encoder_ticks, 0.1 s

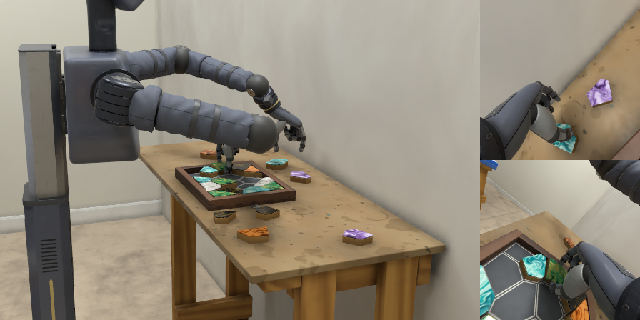R joints 77 14 -97 93 108 -33 -39, 409 164 39, -7 29 -96, -17 94 29, 25, tips 15 19 124, 15 72 126, 6 44 65, -10 42 57, -22 42 52. L joints 92 43 -102 95 60 -55 56, 627 178 77, -1 0 -100, -99 15 1, 42, tips 15 -7 124, 15 -86 126, 6 -43 74, -10 -40 66, -21 -39 59. Torso joints 694. Base. Camera -54 -1759 623, 25 93 -28, 97 -26 1
2920,2207,950,3102,3282,1674,1605,25,15,19,124,15,72,126,6,44,65,-10,42,57,-22,42,52,3095,2537,889,3133,2735,1419,2683,42,15,-7,124,15,-86,126,6,-43,74,-10,-40,66,-21,-39,59,694,0,0,2048

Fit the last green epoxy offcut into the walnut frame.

2933,2215,949,3116,3280,1669,1619,28,15,16,124,15,75,126,6,44,65,-10,43,57,-21,41,52,3087,2500,895,3127,2718,1402,2715,43,15,-7,124,15,-86,126,6,-43,73,-10,-40,66,-21,-39,59,694,0,0,2048
